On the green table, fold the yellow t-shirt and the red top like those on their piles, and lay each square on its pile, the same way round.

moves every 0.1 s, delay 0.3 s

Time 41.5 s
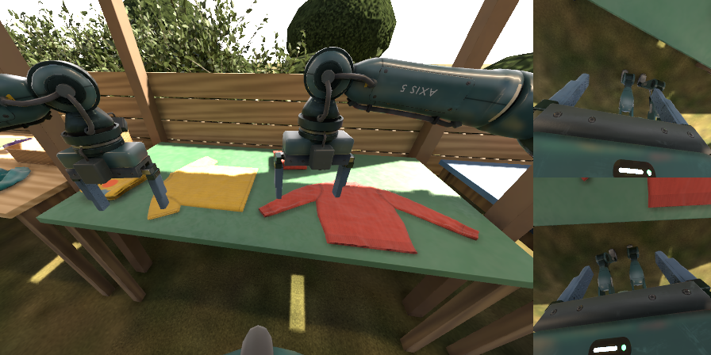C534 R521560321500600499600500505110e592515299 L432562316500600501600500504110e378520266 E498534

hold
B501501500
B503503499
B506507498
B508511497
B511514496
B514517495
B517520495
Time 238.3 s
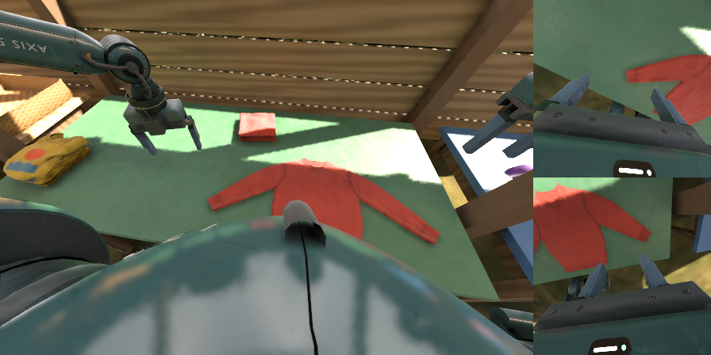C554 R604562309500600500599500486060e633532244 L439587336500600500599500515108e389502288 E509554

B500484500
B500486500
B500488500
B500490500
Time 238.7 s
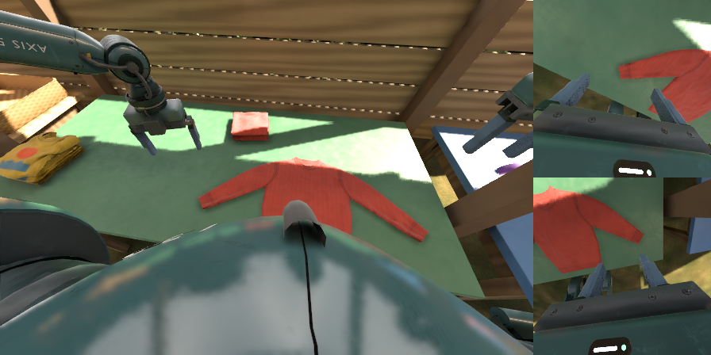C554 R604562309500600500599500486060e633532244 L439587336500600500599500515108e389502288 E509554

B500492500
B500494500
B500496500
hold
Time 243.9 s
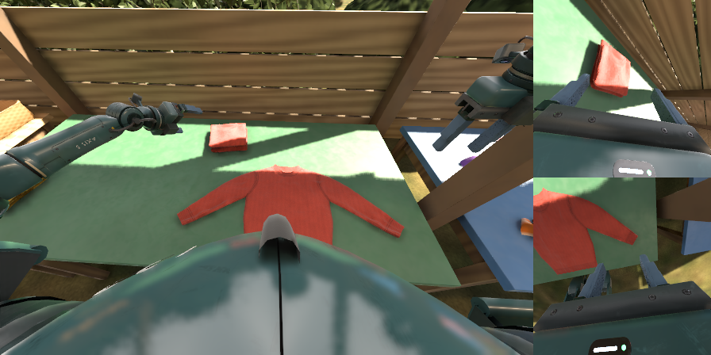C551 R596563318500600500600500496060e631532256 L434595394537556574580440506108e385557285 E503552

L522505518499503513500e526483526
L516502516500503514500e525481524
L512499516501503514500e524481520
L508495516501503514500e523481516
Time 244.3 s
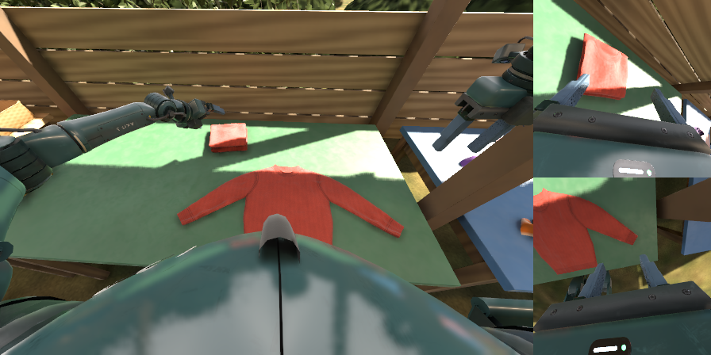C551 R596563318500600500600500496060e631532256 L447599403531564570589455502108e397551299 E503552

L504492515502502514500e522480515
L502489514503501514500e519482511
L500488513503501513500e518484510
L499488512503501511500e515485507
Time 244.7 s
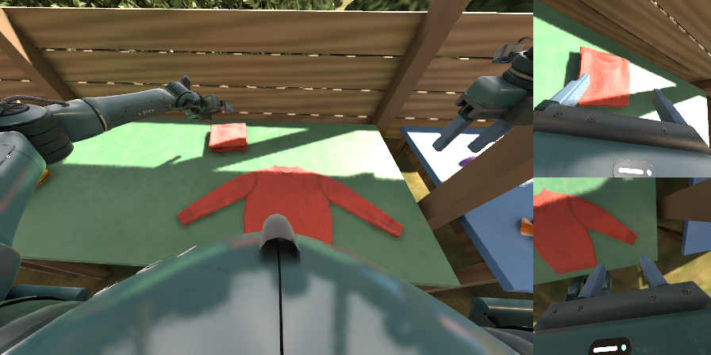C551 R596563318500600500600500496060e631532256 L451597411518568571597477497108e407542307 E503552

L498487511503501509500e513487505
L498488509503501508500e510488503
L498489507502500506500
L498493505502500505500
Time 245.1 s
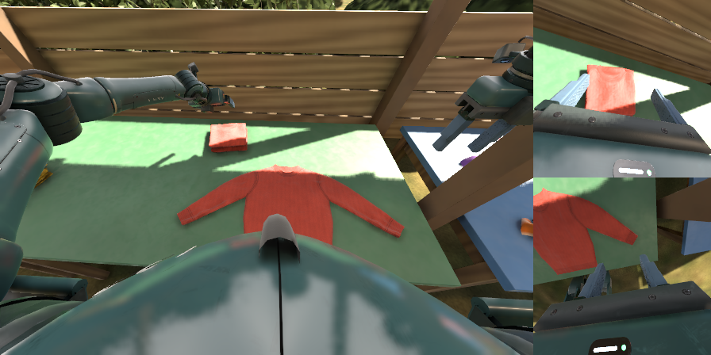C551 R596563318500600500600500496060e631533256 L450591416508567574600493495108e414536310 E503552

L499495503
hold
L500499501
hold
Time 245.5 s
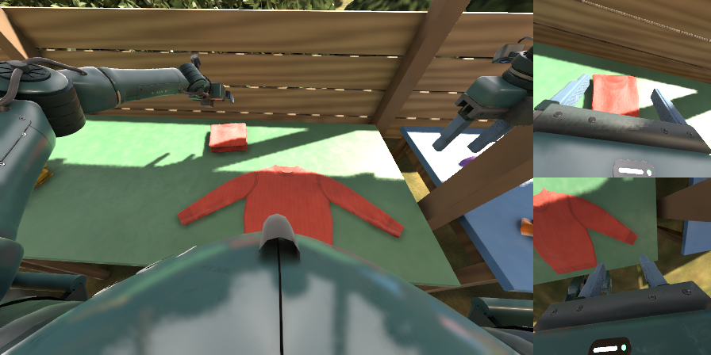C551 R596563318500600500600500496060e631532256 L450588418504566575600500495108e416533311 E503552

hold
R499501501 L501501498
R495504504 L503502493498500501500
R490508508500500500497 L506503489495500501493
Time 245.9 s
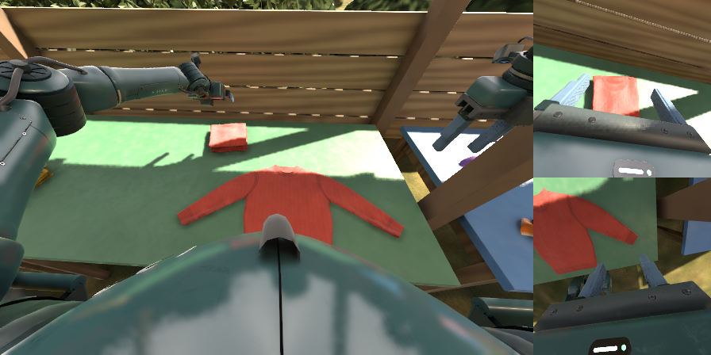C551 R596563318500600500600500496060e631532256 L450588418504566575600499495108e416533311 E503552

R487511511 L509505487494500500500
R487512512 L510505485494500500489
R487512512 L509505484493499501500
R486513512 L510506484493500501494
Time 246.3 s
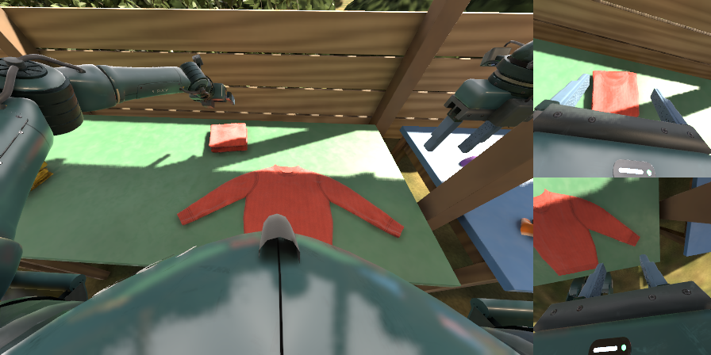C551 R591567322500600500600500496057e630533260 L453590413504571570600500495098e416532311 E503552

R485515513 L512508483492500500500
R484516514 L512508482492500500493
R483517515500500500497 L513509480491500501500
R482518516 L513510480490500501493
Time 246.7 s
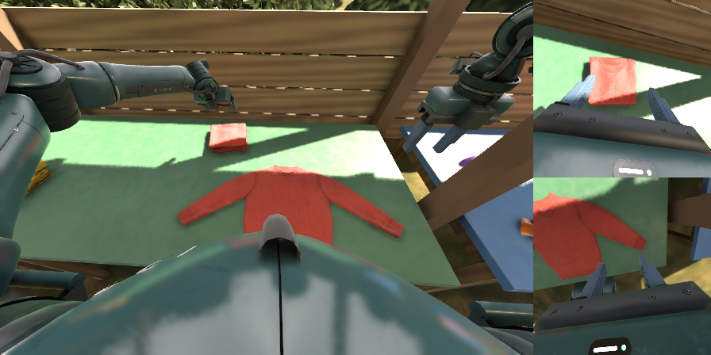C551 R585573327500600500600500496057e628534266 L458592406503578562600500495087e416531311 E503552

R482520517 L515512479490500501500
R482522517 L516513478490500500492
R481524518 L516514477489500500500
R481525518500500500497 L516515477488500501492e513500504
